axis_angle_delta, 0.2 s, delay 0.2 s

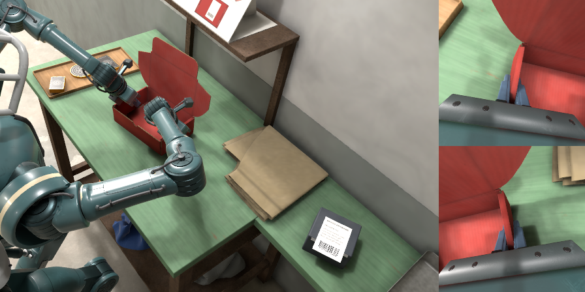R 562 -124 826, 52 2 -86, 3 -100 0, 9. L 549 96 832, 54 3 -84, 5 -100 0, 9. Base. Camera -112 -774 1780, 56 41 -72, 67 -73 11

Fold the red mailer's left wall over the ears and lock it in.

right position: 0.0 -0.1 -1.0; rotation: -0.11 -0.98 0.18 2.2; gripper: 0.0
left position: 0.3 0.4 -2.6; rotation: 0.52 -0.66 0.54 0.9; gripper: 0.8
base: 0.0 0.0 0.0
